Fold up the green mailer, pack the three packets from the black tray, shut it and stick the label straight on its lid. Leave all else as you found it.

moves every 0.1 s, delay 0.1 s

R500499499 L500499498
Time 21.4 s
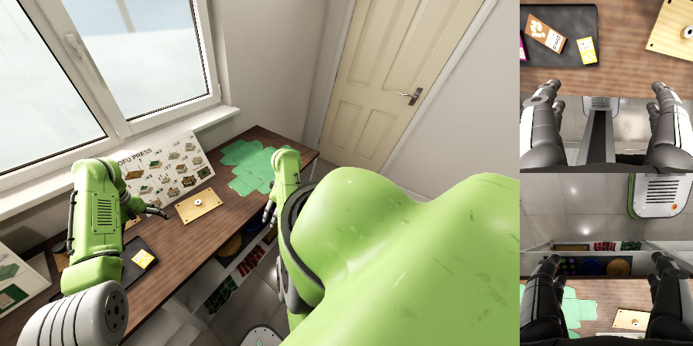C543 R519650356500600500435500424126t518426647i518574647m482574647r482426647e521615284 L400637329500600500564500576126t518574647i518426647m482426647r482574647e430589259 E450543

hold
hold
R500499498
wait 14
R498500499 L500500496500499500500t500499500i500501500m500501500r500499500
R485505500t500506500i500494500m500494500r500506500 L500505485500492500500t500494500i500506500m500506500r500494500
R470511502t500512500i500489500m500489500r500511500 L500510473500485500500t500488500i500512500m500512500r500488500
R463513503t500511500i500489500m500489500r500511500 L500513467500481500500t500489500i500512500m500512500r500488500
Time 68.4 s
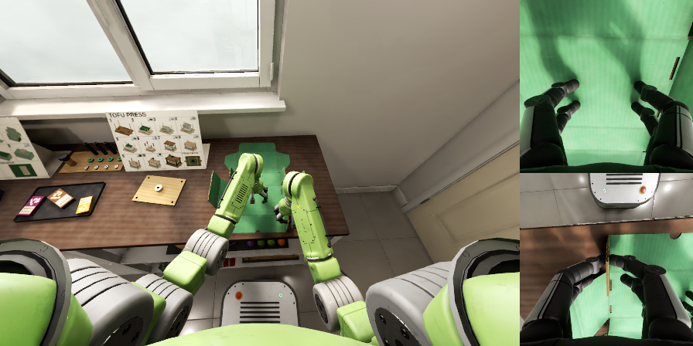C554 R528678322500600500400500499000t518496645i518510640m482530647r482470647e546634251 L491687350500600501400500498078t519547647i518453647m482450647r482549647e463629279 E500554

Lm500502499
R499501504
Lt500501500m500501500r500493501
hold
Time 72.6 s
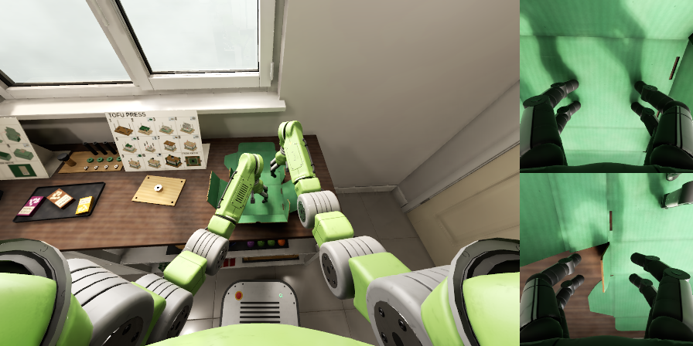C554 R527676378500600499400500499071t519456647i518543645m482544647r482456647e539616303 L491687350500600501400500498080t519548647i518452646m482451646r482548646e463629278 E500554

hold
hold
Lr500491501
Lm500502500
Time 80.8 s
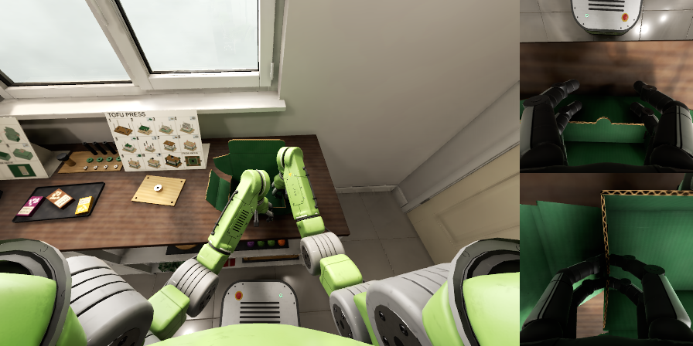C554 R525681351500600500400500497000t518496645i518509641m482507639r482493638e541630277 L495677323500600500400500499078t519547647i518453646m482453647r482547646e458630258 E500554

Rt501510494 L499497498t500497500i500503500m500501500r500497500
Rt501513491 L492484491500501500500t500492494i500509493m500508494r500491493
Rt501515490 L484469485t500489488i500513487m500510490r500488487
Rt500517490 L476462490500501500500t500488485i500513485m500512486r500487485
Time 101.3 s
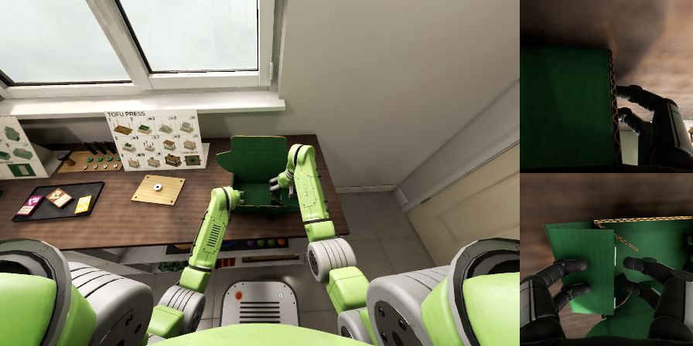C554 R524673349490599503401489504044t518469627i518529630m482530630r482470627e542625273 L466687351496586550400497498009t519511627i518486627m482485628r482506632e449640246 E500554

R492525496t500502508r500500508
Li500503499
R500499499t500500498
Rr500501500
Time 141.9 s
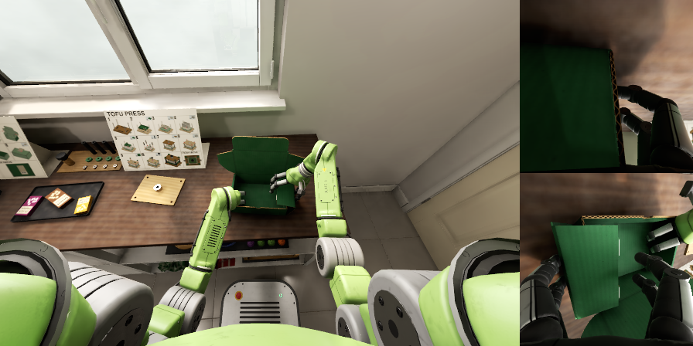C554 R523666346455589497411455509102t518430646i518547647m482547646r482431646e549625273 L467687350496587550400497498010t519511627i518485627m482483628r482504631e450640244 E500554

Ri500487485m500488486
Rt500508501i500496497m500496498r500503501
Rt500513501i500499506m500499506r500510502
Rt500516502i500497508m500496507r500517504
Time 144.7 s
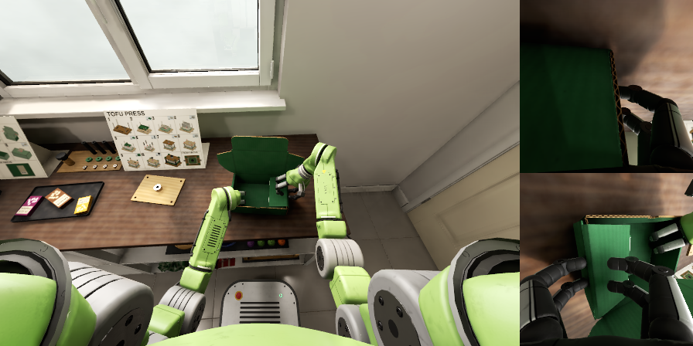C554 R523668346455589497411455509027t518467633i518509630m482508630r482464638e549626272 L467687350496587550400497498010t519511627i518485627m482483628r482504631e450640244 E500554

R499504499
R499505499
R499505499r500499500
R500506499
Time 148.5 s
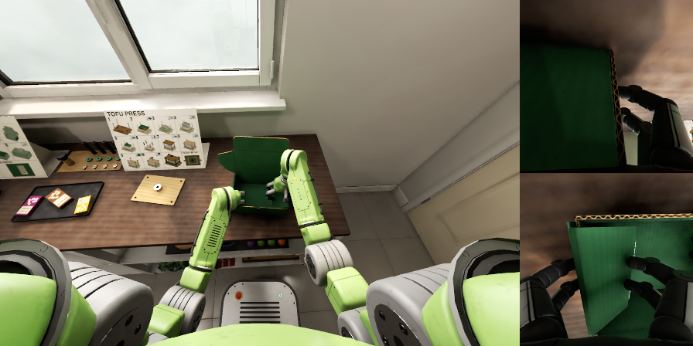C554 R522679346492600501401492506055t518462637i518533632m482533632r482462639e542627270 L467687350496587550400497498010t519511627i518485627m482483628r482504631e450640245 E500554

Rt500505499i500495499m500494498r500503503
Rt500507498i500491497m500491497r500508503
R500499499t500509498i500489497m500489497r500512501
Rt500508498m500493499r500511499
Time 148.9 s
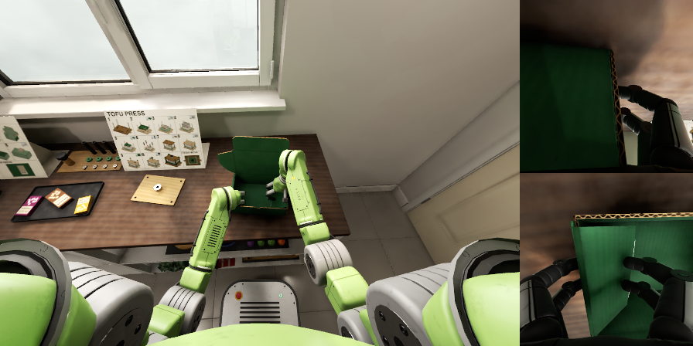C554 R522679346493600501400493506046t518466636i518528630m482527630r482465640e542627271 L466687350496587550400497498010t519511627i518485627m482483628r482504631e450640245 E500554

Rt500507496m500497499r500508496
Rt500504496i500500499m500501500r500504496
R498500499500500500500t500508494i500496498m500495497r500511494
R498501499500500499500t500513493i500488494m500486493r500521491
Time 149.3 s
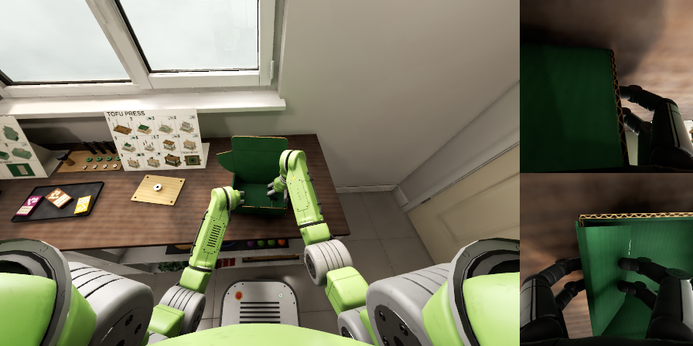C554 R522679346493600501400493507038t518469633i518523629m482523629r482468637e542627271 L466687350496587550400497498009t519511627i518485627m482484628r482505631e450640244 E500554

R499503499501500499500t500516493i500483492m500482490r500527489
R499504499503500499500m500486493r500523491
R499505498506500499500t500518494i500484494m500485496r500523484
R499505498510499498500t500516495 Li500501500
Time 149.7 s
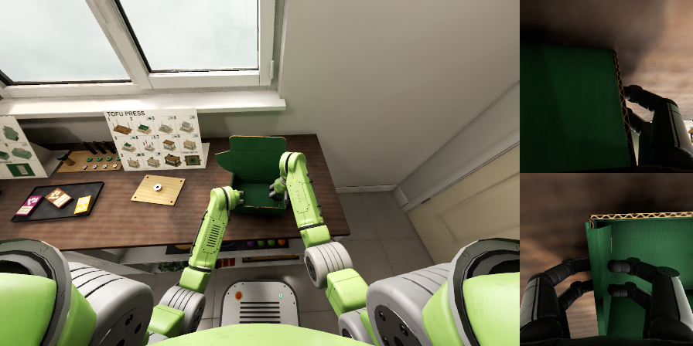C554 R523680346495600504400495507015t518479628i518509622m482509622r482479633e542628269 L466687350496587550400497498008t519511627i518487626m482486627r482507632e449640244 E500554

R499505499513499497500i500487496
R500506498515500497500i500487495m500489495r500518488
R500507498517500497500i500488493r500516490
R500507498517500497500t500511495r500515492
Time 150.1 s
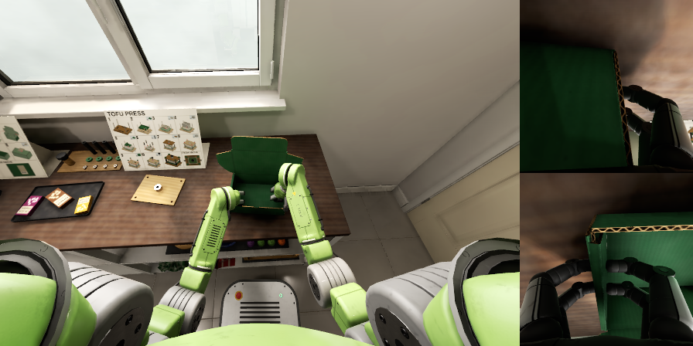C554 R525682347500597523400498506006t518483628i518505623m482505624r482483629e544632260 L466687350496587550400497498008t519511627i518487627m482486627r482507632e450640245 E500554

R500507498517501497500t500515495i500485492m500486493r500518492
R501508498516500499500
R502508497514499500500t500515496m500486490r500517492
R503509497511499501500 Li500501499
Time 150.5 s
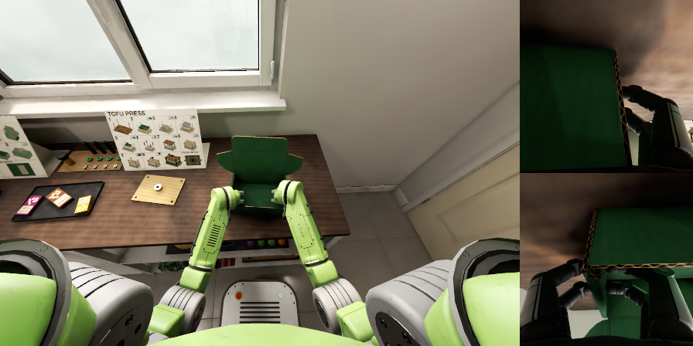C554 R526682348503588547400500506006t518484629i518506622m482505627r482484631e548637246 L466687351496587550400497498008t519511627i518487627m482485627r482506632e450640245 E500554

R504510498508499502500i500484491m500485486r500517491
R506509498505498504500
R507508497502497504500t500515491i500486496m500485490r500520485
R506507497501497504500
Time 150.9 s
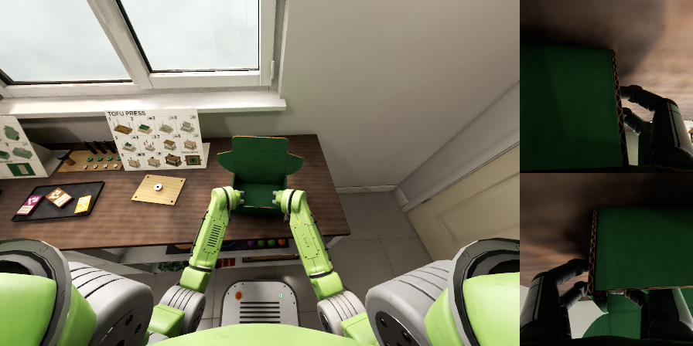C554 R527682348499585553400497504006t518485630i518507623m482506627r482485631e549637242 L467687350496587550400497498009t519511627i518486627m482484627r482505631e450640245 E500554

R505506498501498504500
Ri500483491m500484489
hold
Rt501513492i500482489m500483488r500518487
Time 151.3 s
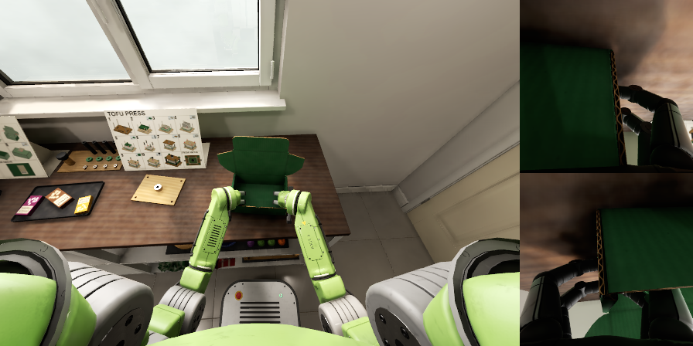C554 R527682347495584554400493502006t518486629i518507626m482507627r482486630e549637240 L467687350496587550400497498009t519511627i518486627m482484628r482505631e450640245 E500554

hold
R502506498
hold
R502506498500500500500t500512494i500484490m500486491r500515490
R501508498499502498500t500510495i500486491m500488492r500512492
R500510499499503496500t500508496i500488493m500490494r500510494
R500514499t500507497i500489494m500492495r500508495
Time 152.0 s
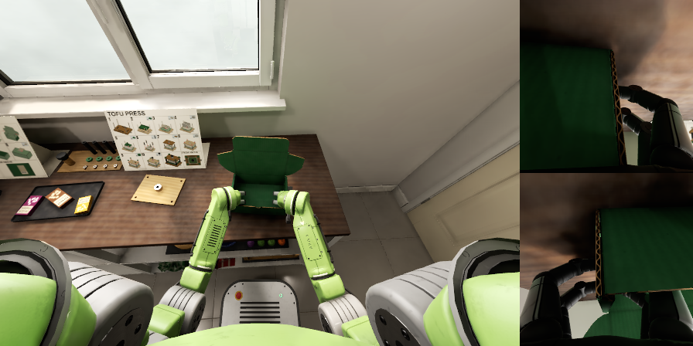C554 R527682348498584554400496503005t518486629i518507626m482507627r482486630e549637240 L467687350496587550400497498009t519511627i518486627m482484628r482505631e450640245 E500554

R501517498t500507498i500490495m500493497r500507496
R501521498t500507497i500494500m500494498r500509495
R501523498r500508496
R501519498
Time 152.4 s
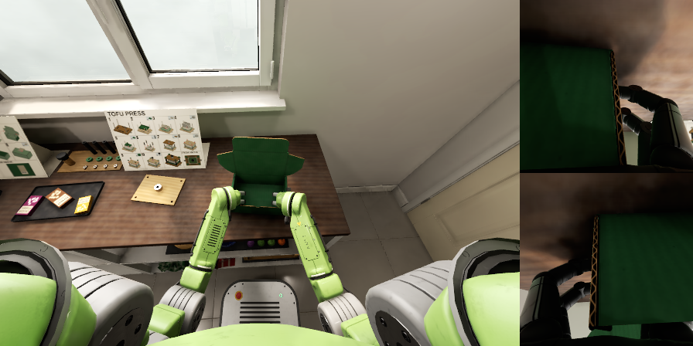C554 R527686348500584554400497504005t518486629i518507626m482507627r482485628e549638241 L467687351496587550400497498009t519511627i518486627m482484628r482505631e450640245 E500554

R501519498t500506498m500494497r500507497
R500523498
R500525497
R501525497i500495498m500495498r500506498
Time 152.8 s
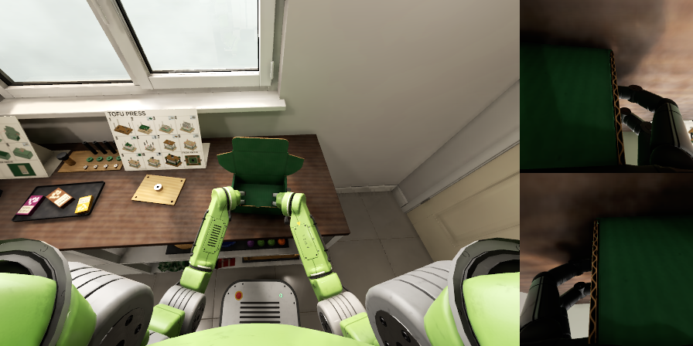C554 R527687349500585553400497504005t518486629i518507627m482507627r482485628e549638243 L467687351496587550400497498009t519511627i518486627m482484628r482505631e450640246 E500554

hold
hold
hold
R501523498
hold
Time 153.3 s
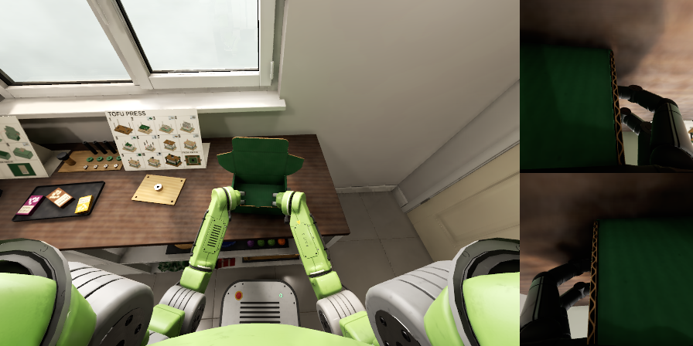C554 R527687349500586552400497504005t518486629i518507627m482507627r482485628e549638243 L467687351496587550400497498009t519511627i518486627m482484628r482505631e450640246 E500554

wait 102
R501519498t500505498i500496498m500496498r500505498 L500503501501500500500
R501514498t500502499i500498499m500498499r500502499 L499505500502500501500t500503502i500499501m500501500r500494495
R501510498t500499500i500501500m500501500r500499500 L499506498503500502500t500513505i500490505m500492504r500512501
R501505498 L499507498503501501500t500521507i500482507m500484506r500527503
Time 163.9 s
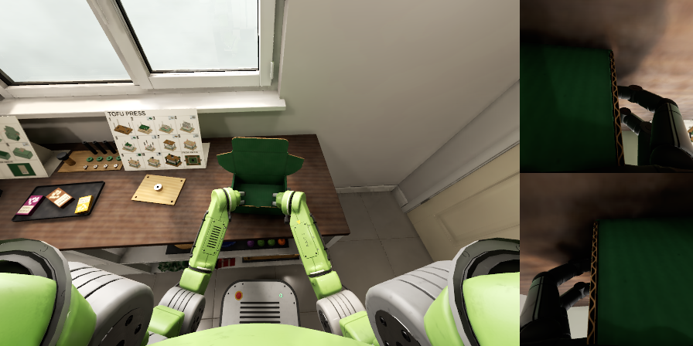C554 R527687348500586551400497504005t518486629i518507627m482507627r482485628e548638243 L466687350496586551400497498010t519512627i518485627m482483628r482505631e449640245 E500554

R501501499503502498500t500498500i500502500m500502500r500498500 L503503501502505498500t500519505i500482505m500483505r500530503
R502493500502502497500t500498500i500502500m500502500r500498500 L507495504501508496500r500521502
R503476500499501498500t500495500i500505500m500505500r500495500e499492503 L505477504499507497500i500488503e500501500
R504459500497501499500t500491501i500516502m500514502r500489502 L500458503497503499500
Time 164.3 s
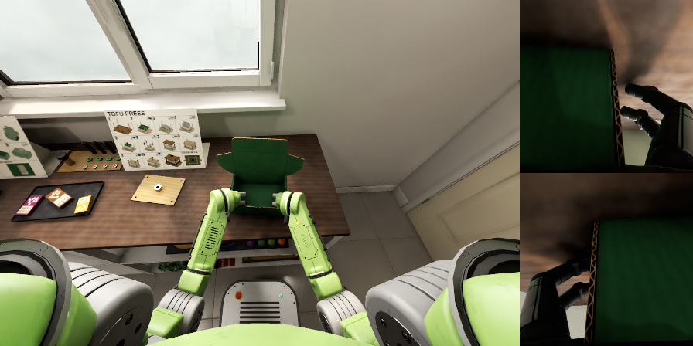C554 R527686347502586551400499506010t518483629i518509628m482509627r482483628e548638242 L468686350501586552400499504047t519533634i518469633m482467633r482531634e449640243 E500554

R506452498495501500500t500486502i500520502m500519502r500484506 L499449500494500501500i500499501
R509452497494500500500t500486504i500520505m500520506r500483510 L501449498492500501500i500501500
R520458496491500500500i500513504r500489506 L504451497488500501500
R532465495488500501500t500496502r500497500 L506455496484500501500
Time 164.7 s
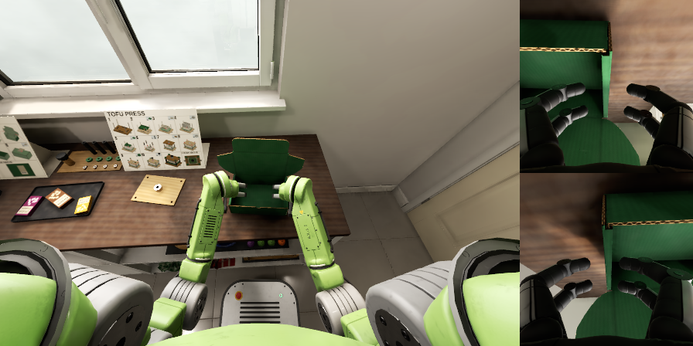C554 R531665346503590544400500506046t518468632i518530632m482529632r482466636e547632248 L468665350503590543400500506053t519534634i518464634m482466633r482534634e452636255 E500554

R540472494487500501500m500503501 L509459495482500501500i500501500
R543475493487500501500 L510465494482500501500
R544475492486501500500 L507477495488500501500
R541477492487501500500
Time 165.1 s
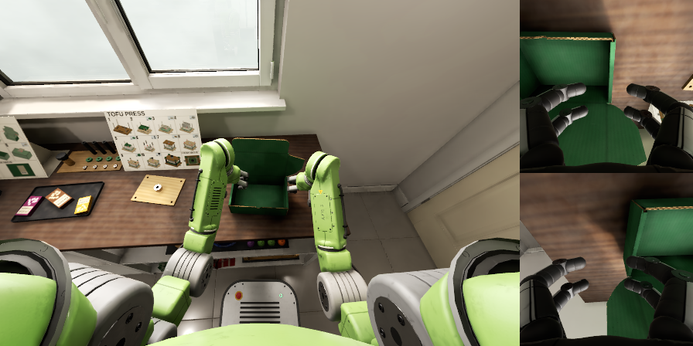C554 R545655344501595530400500506052t518466634i518534633m482534634r482466634e547626254 L471651347501598522400500507053t519534634i518465634m482466633r482534634e455626267 E500554

R525485494492500500500
R509494497
hold
hold
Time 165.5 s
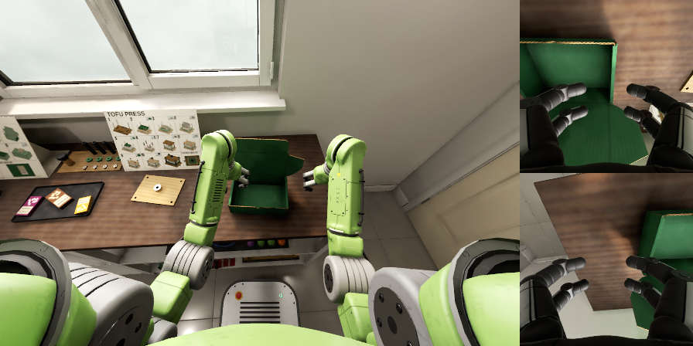C554 R556649341501598518400500506052t518466634i518534633m482534634r482466634e549618260 L471649347501598518400500507052t519534634i518465634m482465633r482534634e455623269 E500554

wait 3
R500500499
hold
R500500499
hold
hold
Lt500502501i500499501m500498502r500502501
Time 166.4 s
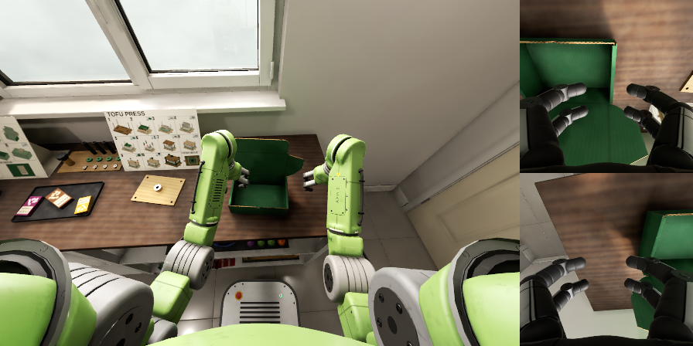C554 R556649341501598518400500506052t518466634i518534633m482534634r482466634e549618260 L471649347501598518400500507052t519534634i518465634m482465633r482534634e455623269 E500554

Lt500511508i500490508m500490509r500510508
Lt500523513i500475513m500476513r500525513
Lt500533511i500466511m500467511r500533511
Lt500527505i500472505m500472505r500528505
Lt500517500i500484500m500484500r500516500
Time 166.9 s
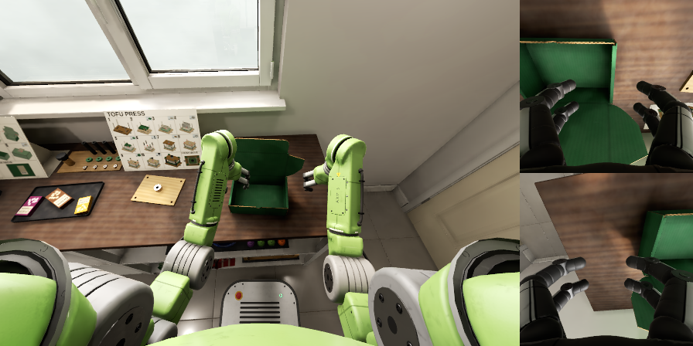C554 R556649341501598518400500506052t518466634i518534633m482534634r482466634e549618260 L471649347501598518400500507099t519557647i518442647m482442646r482558646e455623269 E500554

hold
hold
hold
Rt500498502i500502502m500502502r500498502
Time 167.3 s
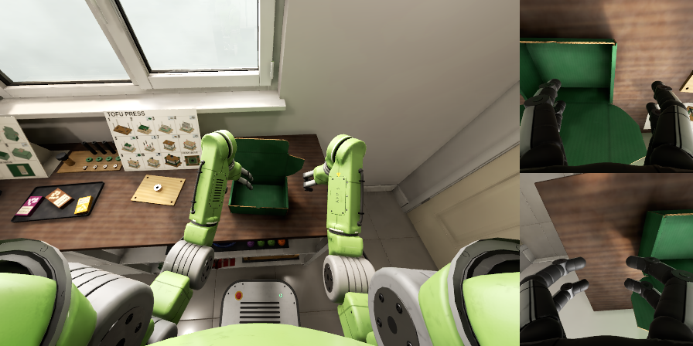C554 R556649341501598518400500506052t518466634i518534633m482534634r482466634e549618260 L471649347501598518400500507126t519574647i518426647m482426647r482574646e455623269 E500554

Rt500490508i500511508m500511508r500490508
Rt500478513i500525513m500525513r500475513
Rt500471511i500534511m500534510r500467510
Rt500474506i500528505m500528505r500472505
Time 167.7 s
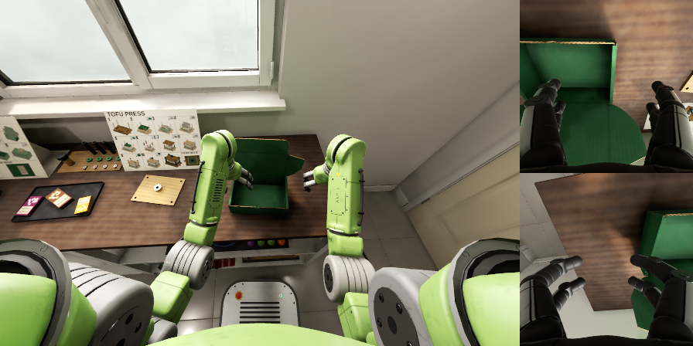C554 R556649341501598518400500506086t518450645i518552644m482552645r482448645e549618260 L471649347501598518400500507126t519574647i518426647m482426646r482574646e455623269 E500554

Rt500481500r500484500
L499499499
Rm500501500
Ri500501500
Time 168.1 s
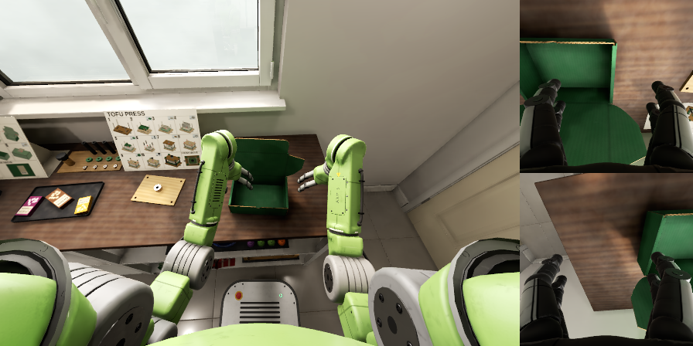C554 R556649341501598518400500506126t518427647i518573646m482574647r482427647e549618260 L471649347501598518400500507126t519574647i518426647m482426646r482574646e455623269 E500554

B499502499
B498508497
B496517494
B494527491
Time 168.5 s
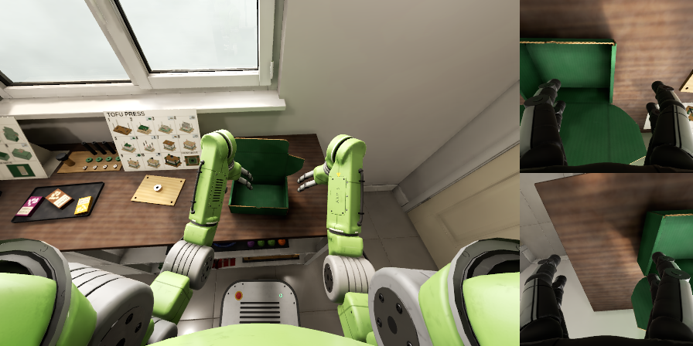C554 R556649341501598518400500506126t518426646i518574646m482574647r482426647e548618260 L471649346500598518400499507126t519574647i518426647m482426646r482574646e454623268 E500554

B493536487
B491544484
B490551482
B488556480
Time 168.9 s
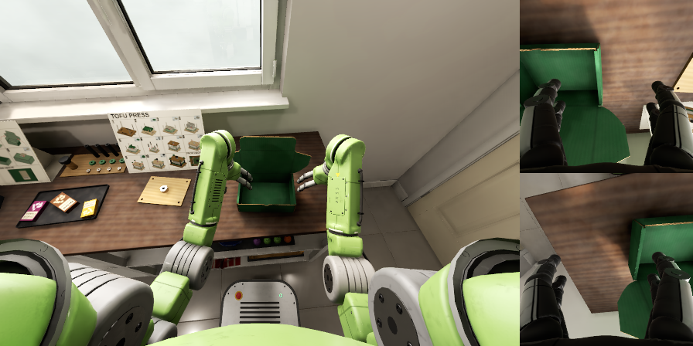C554 R555649341501598518400500506126t518426646i518574646m482574647r482426647e548618260 L470649346501598518400499506126t519574647i518426647m482426646r482574646e454623268 E500554

B488560478
B487564477
B487567477
B486567477
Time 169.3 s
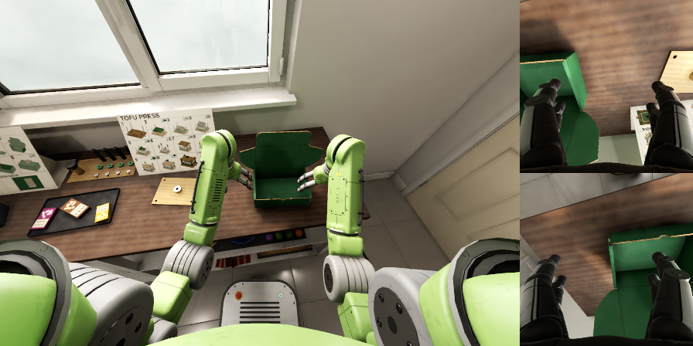C554 R556649341501598518400500506126t518426646i518574646m482574647r482426647e549618260 L471649347501598518400499507126t519574647i518426647m482426646r482574646e455623269 E500554

B486566476
B487565477
B488562478
B488557480
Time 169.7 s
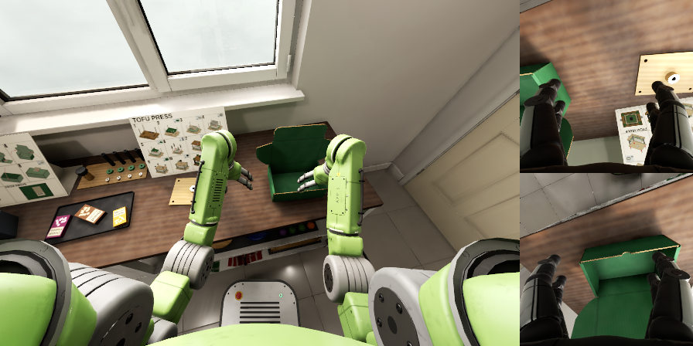C554 R556649342501598518400500506126t518426646i518574646m482574647r482426647e550619260 L471649347501598518400500507126t519574647i518426647m482426646r482574646e456623269 E500554

B489551481
B491545484
B492537487
B494529490
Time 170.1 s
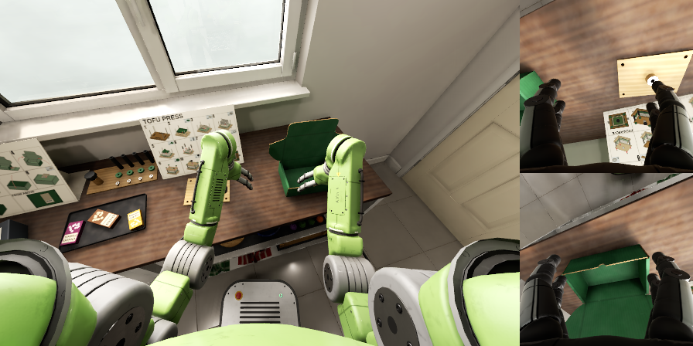C554 R557649342502598518400501506126t518426646i518574646m482574647r482426647e549619260 L472649347501598518400500507126t519574647i518426647m482426646r482574646e455623269 E500554

B496520493
B498511496
hold
hold
